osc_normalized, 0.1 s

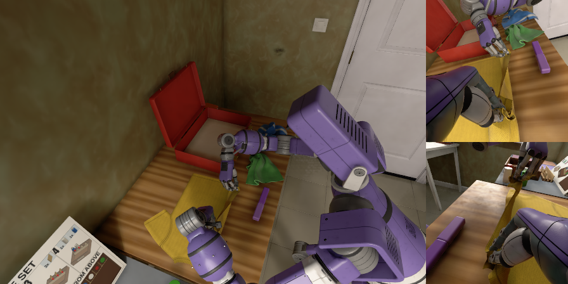R 481 -103 61, -41 1 -91, 10 99 -3, 0, tips 14 37 125, 20 53 126, 1 51 126, -12 47 122. L 496 148 118, -24 0 -97, -31 95 8, 0, tips 12 -39 124, 21 -50 125, 3 -52 125, -13 -47 121. Base. Camera 294 601 1009, 28 -68 -67, -94 -35 -3

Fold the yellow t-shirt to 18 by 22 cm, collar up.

[0.004, 0.002, -0.012, 0.001, 0.014, 0.000, 1.00, 0.000, 0.000, 0.000, 0.000, 0.000, 0.000, 0.000, 0.000, 0.000, 0.000, 0.000, 0.000, 0.009, -0.001, -0.019, 0.000, 0.000, 0.000, 1.00, 0.000, 0.000, 0.000, 0.000, 0.000, 0.000, 0.000, 0.000, 0.000, 0.000, 0.000, 0.000, 0.000, 0.000, 0.000]
